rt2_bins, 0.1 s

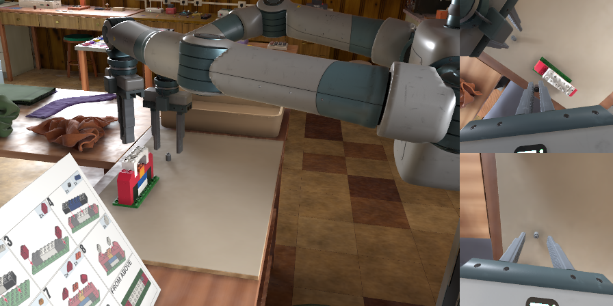R 729 -153 56, 0 0 -100, -100 1 0, 58. L 777 -3 139, 0 0 -100, -77 64 0, 14. Base. Camera 254 974 580, 23 -89 -41, -96 -26 3

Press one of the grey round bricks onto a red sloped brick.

0 128 128 128 128 128 128 139 123 126 127 128 128 155 255 128 128 128
